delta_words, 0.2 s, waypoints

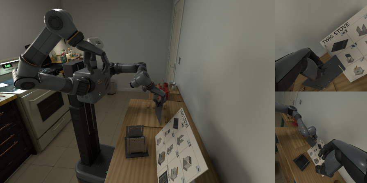R -175 169 578, 2 100 4, 94 -3 35, 28, tips 16 24 123, 26 69 124, 6 69 125, -15 69 121. L 155 461 785, 6 100 1, -100 6 2, 0, tips 17 -39 123, 24 -52 125, 6 -51 124, -13 -49 121. Camera 710, 1 42 91, 100 -2 0

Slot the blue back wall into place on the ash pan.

R right 0 tipaway 0 close 1t501500500i500499500m500499499r500500500 L left 93 up 15 near 102 tipaway 0 open 1t505470485i499519491m500506497r501505498
